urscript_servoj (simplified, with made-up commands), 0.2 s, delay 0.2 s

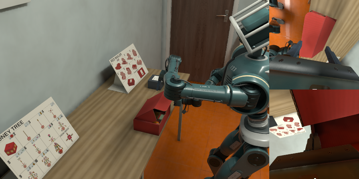R joints 35 35 -82 108 -49 -74 99, 505 -113 910, 100 -1 -7, 1 100 0, 2. L joints 95 20 -90 100 82 -86 -8, 470 17 1036, 24 -4 -97, 97 4 24, 80. Torso joints 430. Base. Camera 137 1234 1763, 35 -80 -49, -92 -38 -3
right: servoj([0.6040, 0.6093, -1.4273, 1.8817, -0.8497, -1.2882, 1.7212])
right: rq_move(250)
left: servoj([1.6622, 0.3501, -1.5748, 1.7387, 1.4299, -1.5022, -0.1387])
left: rq_move(71)
set_torso([0.430])
set_base([0.000, 0.000, 0.0000])

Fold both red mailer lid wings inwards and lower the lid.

right: servoj([0.6029, 0.6072, -1.4276, 1.8772, -0.8543, -1.2884, 1.7263])
right: rq_move(255)
left: servoj([1.6166, 0.0240, -1.6144, 1.3546, 1.4449, -1.4880, -0.2366])
